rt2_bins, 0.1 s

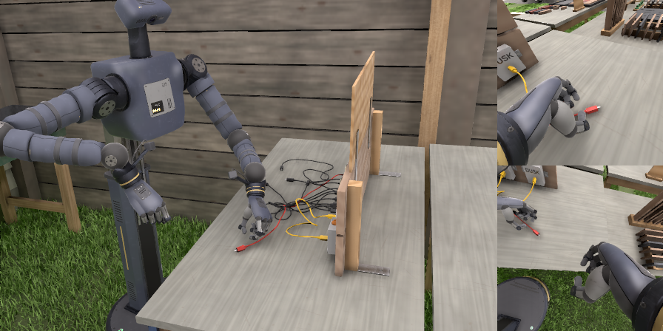R 387 -329 192, -26 33 -91, 95 -8 -30, 13, tips 18 27 106, 17 67 108, 6 43 74, -10 40 66, -21 39 60. L 524 -87 40, -20 -46 -87, -93 36 2, 13, tips 17 -27 106, 17 -67 107, 6 -43 74, -10 -40 66, -21 -39 60. Base. Camera 1298 -1139 828, -54 75 -38, 82 56 -5

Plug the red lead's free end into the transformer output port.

0 128 128 128 128 128 128 220 128 128 128 128 128 128 128 128 128 128 128 128 128 128 128 128 128 127 128 127 127 220 128 128 128 128 128 128 128 128 128 128 128 128 128 128 128 128 128 128
